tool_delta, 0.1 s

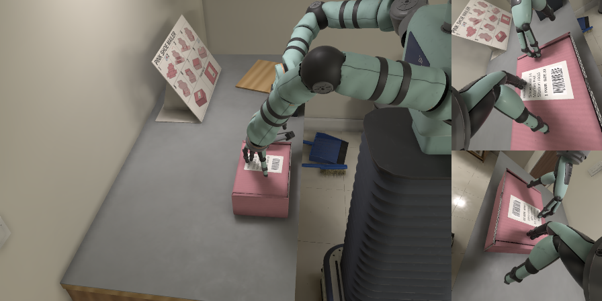R 91 835 1046, 9 99 10, -69 13 -71, 81, tips 13 -10 103, 17 88 105, 3 90 105. L 25 831 904, 7 99 -16, 43 -17 -89, 81, tips 13 10 103, 18 -89 104, 3 -89 105. Base. Camera 937, -5 64 76, 100 8 0

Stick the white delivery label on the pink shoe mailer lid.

R498501510505501500500t500500501i500501500m498512498 L507506503500500500500t500500500i500500500m500499500
